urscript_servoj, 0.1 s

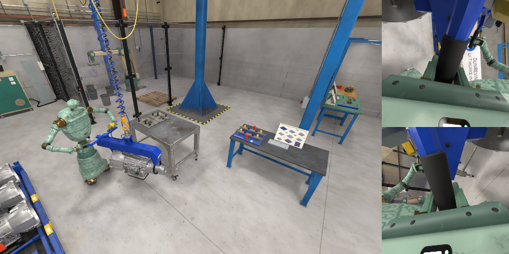R joints 6 58 -25 103 149 -60 -20, 384 -208 209, 20 94 -27, 46 -33 -82, 33. L joints 25 67 -47 105 148 -50 -20, 396 209 211, 18 -90 -40, -45 -44 78, 33. Torso joints 365. Base. Camera 2346 -1520 1616, -27 82 -50, 95 31 0
servoj([0.1022, 1.0118, -0.4416, 1.7982, 2.5947, -1.0415, -0.3544]) # right
rq_move(177) # right
servoj([0.4290, 1.1710, -0.8254, 1.8314, 2.5915, -0.8774, -0.3500]) # left
rq_move(179) # left
set_torso([0.365])
set_base([0.000, 0.000, 0.0000])

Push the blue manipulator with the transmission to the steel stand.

servoj([0.1239, 1.0009, -0.4523, 1.7855, 2.5904, -1.0484, -0.3452]) # right
rq_move(254) # right
servoj([0.4303, 1.1729, -0.8247, 1.8266, 2.5944, -0.8807, -0.3480]) # left
rq_move(254) # left
